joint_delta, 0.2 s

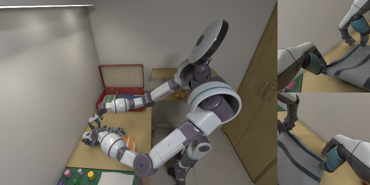R joints 50 9 -28 56 19 -58 9, 888 -115 45, -2 -1 -100, 99 16 -2, 34, tips 21 31 153, 30 85 155, 6 85 155. L joints 55 23 -60 69 22 -44 41, 874 77 69, 21 -4 -98, -96 18 -22, 0, tips 21 -48 154, 26 -67 155, 5 -62 155. Torso joints 569. Base. Camera 326 744 1056, 9 -82 -56, -100 -8 -6

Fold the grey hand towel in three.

R496497499487497519498501t500500500i500500500m500500500 L503498498495507496495500t504471488i503520491m502509495 B500500500
